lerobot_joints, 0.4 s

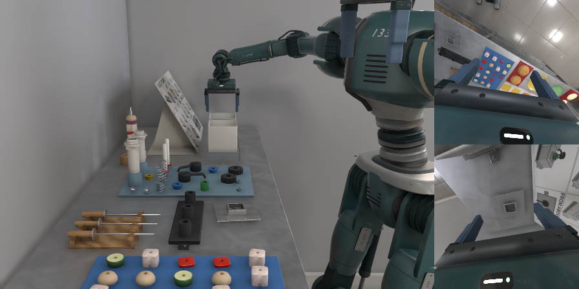R joints 95 97 -107 67 -97 77 -98, 263 -743 998, -7 -19 -98, 94 -33 -1, 110. L joints 149 67 -116 106 119 -112 39, 351 348 1294, 0 0 -100, 0 100 0, 110. Torso joints 492. Base. Camera 763 942 1341, -26 -93 -27, -96 27 0
{"right_j1.pos": 94.7, "right_j2.pos": 96.6, "right_j3.pos": -106.8, "right_j4.pos": 66.8, "right_j5.pos": -97.4, "right_j6.pos": 77.2, "right_j7.pos": -98.2, "right_grip.pos": 100, "left_j1.pos": 149.0, "left_j2.pos": 67.2, "left_j3.pos": -115.8, "left_j4.pos": 105.7, "left_j5.pos": 119.3, "left_j6.pos": -112.2, "left_j7.pos": 39.4, "left_grip.pos": 100, "t1.pos": 491.7, "forward.pos": 0.0, "left.pos": 0.0, "turn_left.pos": 0.0}

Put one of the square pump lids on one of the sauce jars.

{"right_j1.pos": 84.5, "right_j2.pos": 86.9, "right_j3.pos": -116.8, "right_j4.pos": 46.1, "right_j5.pos": -81.0, "right_j6.pos": 61.9, "right_j7.pos": -109.6, "right_grip.pos": 100, "left_j1.pos": 149.0, "left_j2.pos": 67.2, "left_j3.pos": -115.8, "left_j4.pos": 105.7, "left_j5.pos": 119.3, "left_j6.pos": -112.2, "left_j7.pos": 39.4, "left_grip.pos": 100, "t1.pos": 491.7, "forward.pos": 0.1, "left.pos": 0.1, "turn_left.pos": 0.0}
